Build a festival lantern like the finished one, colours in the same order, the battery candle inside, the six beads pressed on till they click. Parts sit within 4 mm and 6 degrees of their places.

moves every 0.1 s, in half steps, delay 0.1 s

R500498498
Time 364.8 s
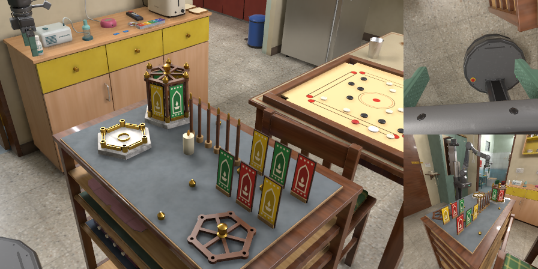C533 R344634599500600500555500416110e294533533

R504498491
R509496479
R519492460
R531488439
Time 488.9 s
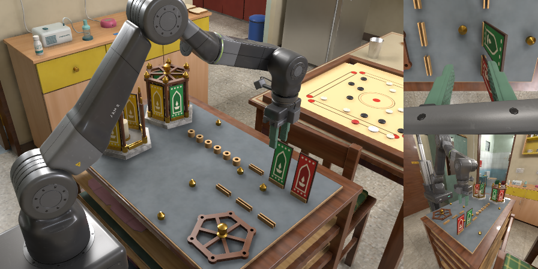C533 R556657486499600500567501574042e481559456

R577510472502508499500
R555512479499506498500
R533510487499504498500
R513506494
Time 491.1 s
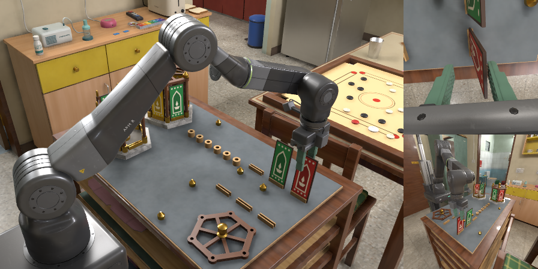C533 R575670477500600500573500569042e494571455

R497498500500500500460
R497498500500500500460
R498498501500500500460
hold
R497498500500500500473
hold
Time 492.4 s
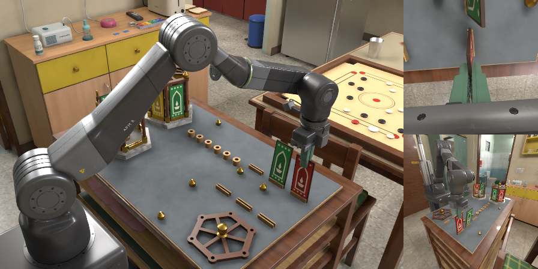C533 R575669477500600500573500569003e494571454

R497436500
R497426500
R497426500
R498426501
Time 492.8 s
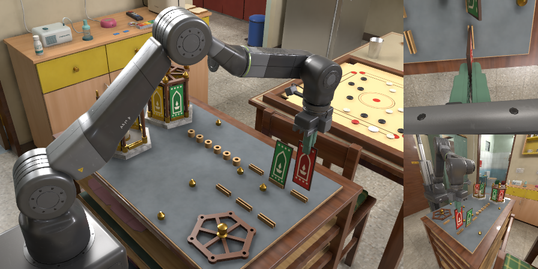C533 R575656477500600500573500569003e491566453

R497422502500502500500
R488412507500506500500
R476404514500508500500
R456408528500508500500
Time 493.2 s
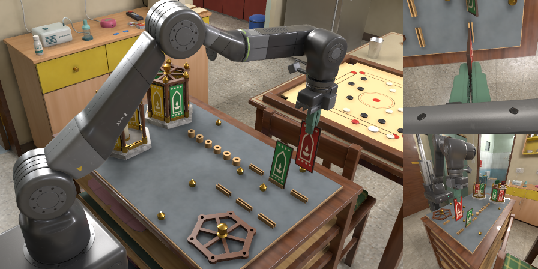C533 R574639477500600500574500567003e487562452

R438422541500510500500
R424438553500510500500
R415454557500510500500
R412468560500510500500
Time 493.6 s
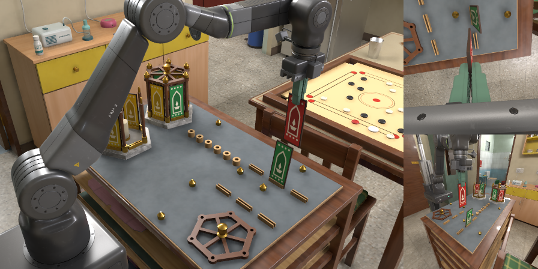C533 R563622486500600500579500562003e476554452

R410478561500510500500
R409486562501510502500
R409490562501510502500
R409494562500510500500
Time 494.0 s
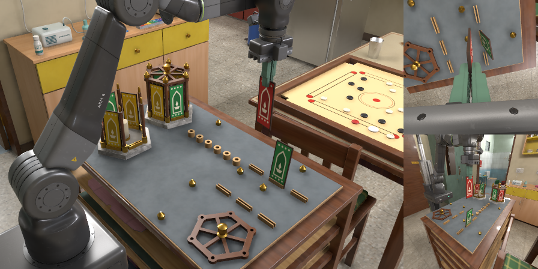C533 R544617499500600500583500555003e463546454

R409498562500510500500
R408502561501510502500
R408504561501510502500
R408504561500510500500
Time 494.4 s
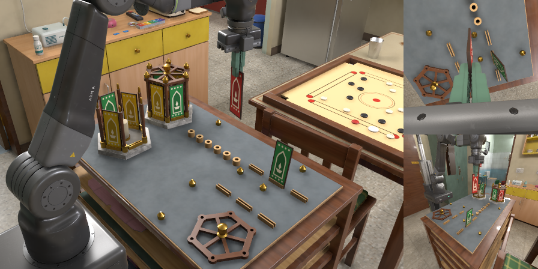C533 R524617513500600500587500549003e452543456

R408506561500510500500
R408506561501510502500
R409504559501510502500
R407504556500510500500
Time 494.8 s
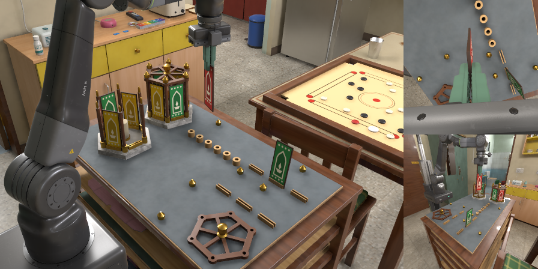C533 R504618526500600500591500542003e443541459

R407504556500510500500
R405502555501510502500
R404504553501510502500
R403504549501510502500
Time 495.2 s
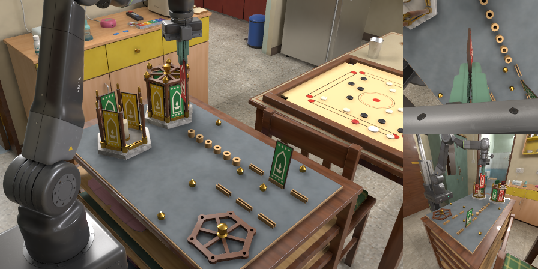C533 R484619539500600499594500535003e436541463

R401502543500510500500
R398502532500510500500
R397508521501510502500
R416532510503508500500
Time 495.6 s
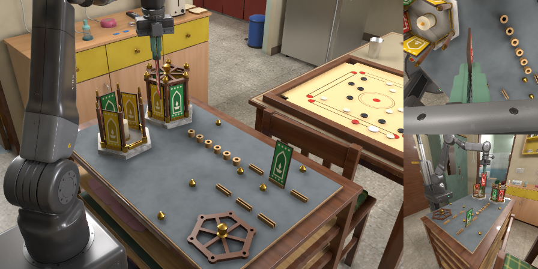C533 R462620549500600499596500527003e428541466

R441560503501506502500
R470586501
R492600499
R500600497
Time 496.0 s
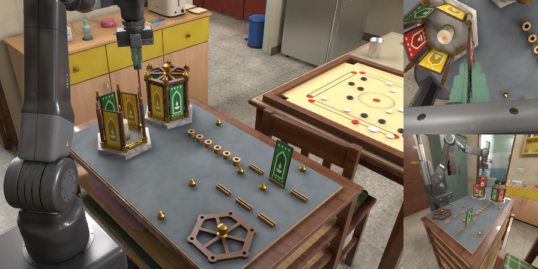C533 R449632551500600500597500523003e423542468

R502592496
R501578494
R500564497
R500536497
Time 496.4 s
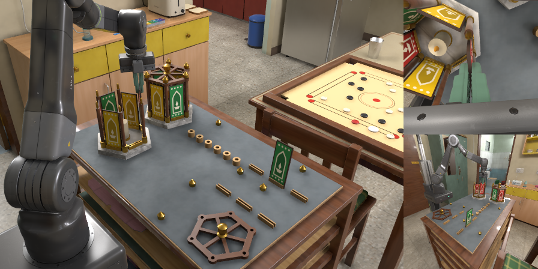C533 R449653551500600500597501523003e424546475

hold
hold
hold
hold
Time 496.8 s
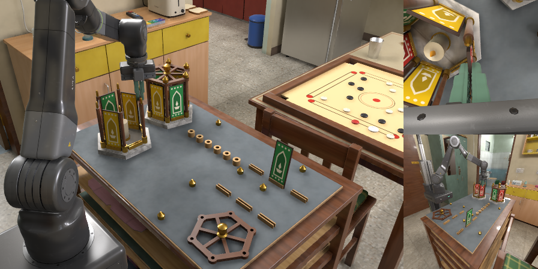C533 R449658551500600500597500523003e424548477

hold
R502498496
hold
hold
hold
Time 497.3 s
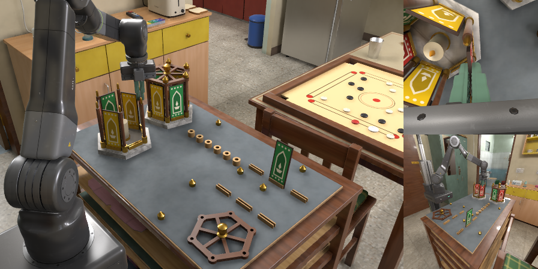C533 R449658551500600500597500523003e424548477

R500500497
R502502499
R500508500
R499514498
R500516497
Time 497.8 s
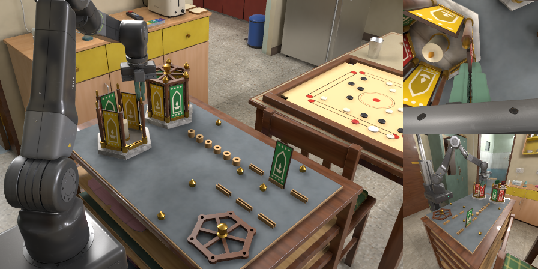C533 R449659551500600500597500523003e424548478

R500514497
R499512496500500497500
R496514495
R498514497
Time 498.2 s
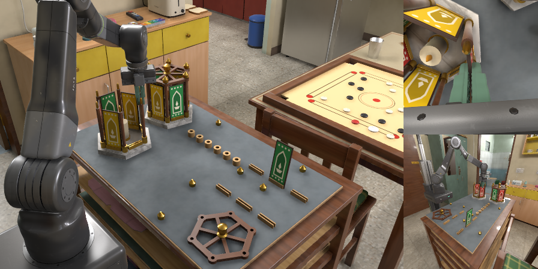C533 R449663551501600500597499523003e424549480

R499512496
R500514497
R500514497499500498500
hold
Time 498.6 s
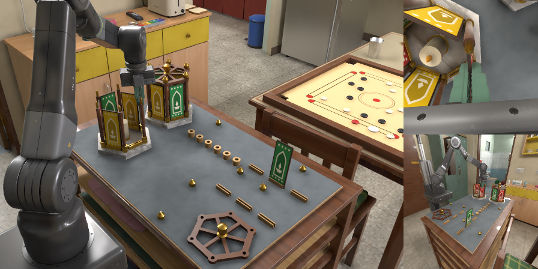C533 R449663551501600501597499523003e424550480

hold
R502506499
R502496499498500501500
R503482498
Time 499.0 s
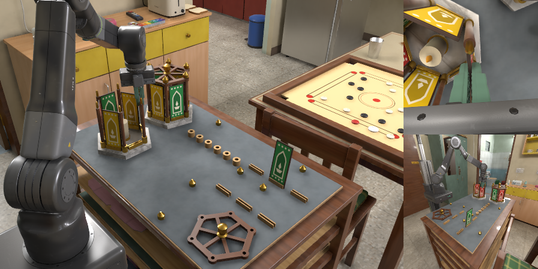C533 R448663551501600501597499523003e424549480

R503470498
R502468496
R503476498500500500500
R506486498
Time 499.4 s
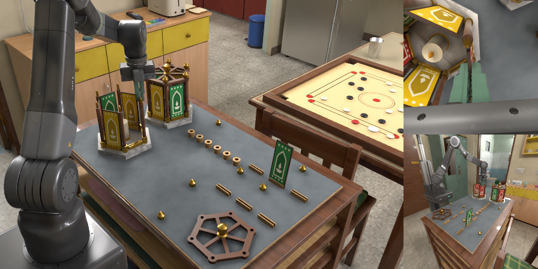C533 R449658551501600500597499523003e424548478

R510494500
R513498500
R513498500
hold
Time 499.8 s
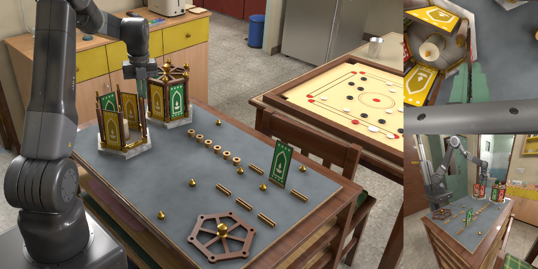C533 R451657552501600500597499523003e425548478

hold
hold
R495502497
R488504497
R485506497
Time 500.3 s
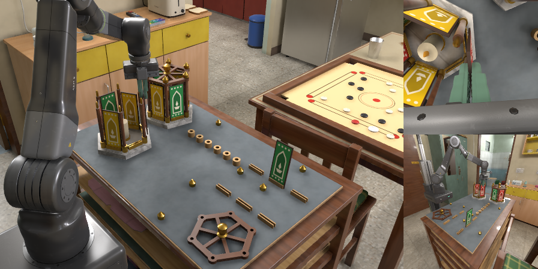C533 R451657552501600500597499523003e425548478

R486506496501502502500
hold
R498500497
R499498498
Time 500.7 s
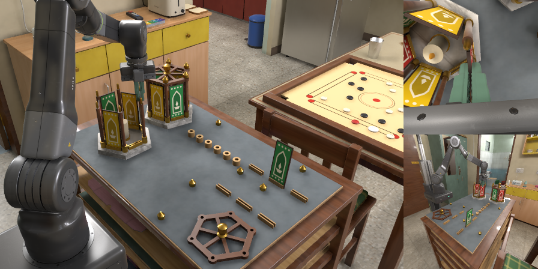C533 R449659551500600500598500522003e424548478

hold
hold
R500500497
R500502497501498502500
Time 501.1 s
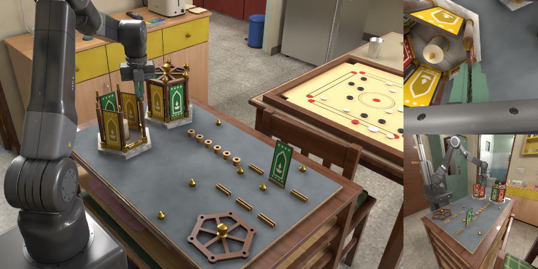C533 R449659551500600500598500522003e424548478

R502508499
R502514499
R499516498
R499514498
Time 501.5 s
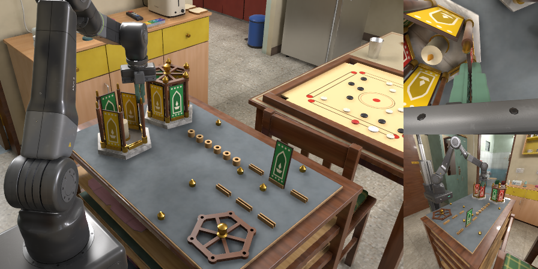C533 R449661551500600500597500523003e424549479

R498512497502500499500
R498514497
R498516497502500499500
R498520497
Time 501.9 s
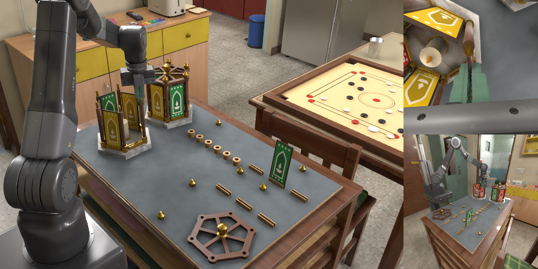C533 R449663551501600500597499523003e424550480

R497522500
hold
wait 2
R500514500
R500504500
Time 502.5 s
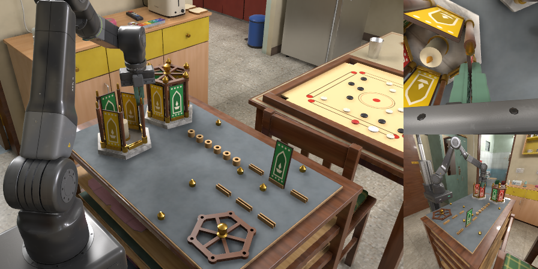C533 R448663551501600501597499523003e424550480

R502490499
R502478499500500503500
R502470499
R503476498
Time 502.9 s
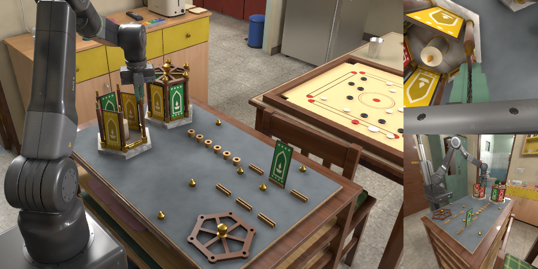C533 R448661551500600500597500523003e424549479

R506486498
R510494500
R511498501
R511498501
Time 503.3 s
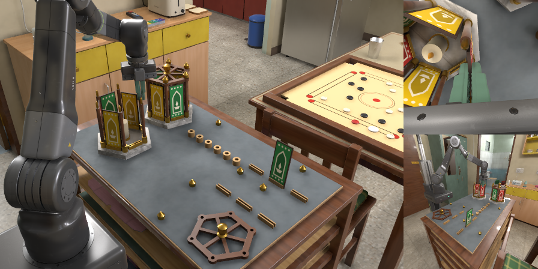C533 R450658552500600500597500523003e425548478

R507498499
hold
hold
R495500494
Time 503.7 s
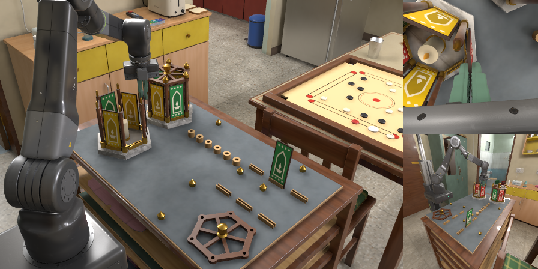C533 R451658552500600500597500523003e425549479

R491502492
R489502493
R489502493
hold
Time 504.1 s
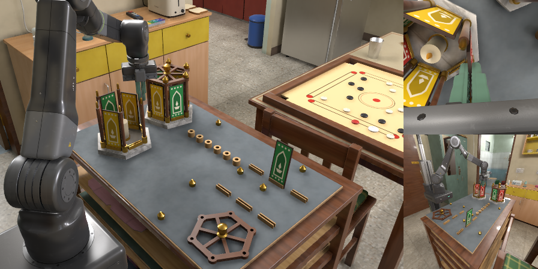C533 R450659552500600500597500523003e425549478

R498498497
hold
hold
R499502498
R498504497500502500500
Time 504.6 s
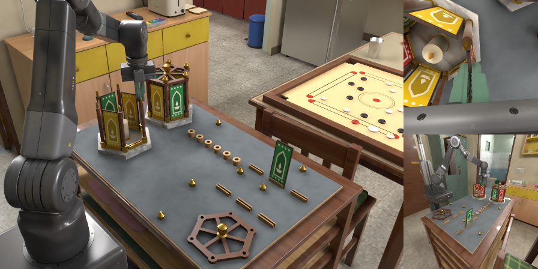C533 R449659551500600500597500523003e424548478

R499510498
R500514497500500500500
R500516497
R500514497
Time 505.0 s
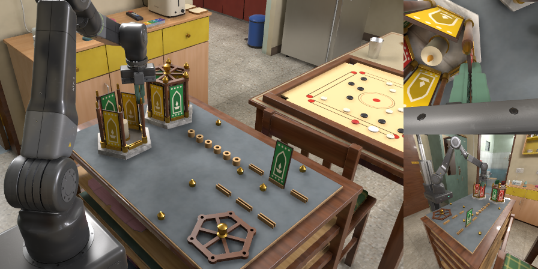C533 R449662551500600500597500522003e424549480

R498512497
R498514497
R498520497502500499500
R498524497
